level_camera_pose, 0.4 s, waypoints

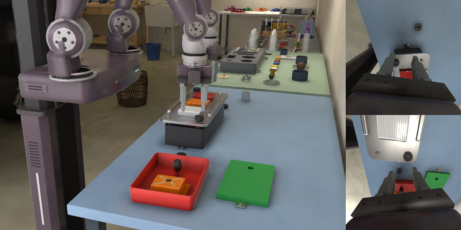R 60 346 1060, 0 100 1, 100 1 -3, 47. L 130 353 1430, -1 100 0, 83 0 -55, 47. Base. Camera 491, 0 33 94, 100 0 0
R515587515500600501600501497047 L533588608499600500583500445047 B500500500

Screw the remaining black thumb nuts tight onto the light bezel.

R510590508500600501564500577047 L543591613500600500599500513047
